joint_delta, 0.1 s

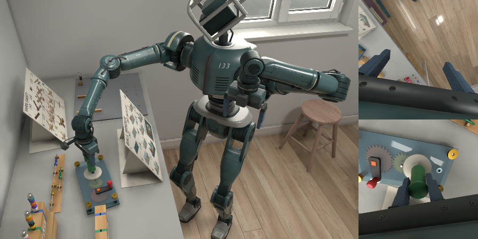R joints 88 34 -111 58 -80 70 31, 586 -299 901, 0 0 -100, -15 -99 0, 32. L joints 138 57 -104 109 -57 107 -124, 359 260 1249, 0 0 -100, -4 100 0, 110. Torso joints 451. Base. Camera 1192 560 1932, -65 -43 -63, -56 83 2

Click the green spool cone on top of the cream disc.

R495497500496498494499468 B500500500
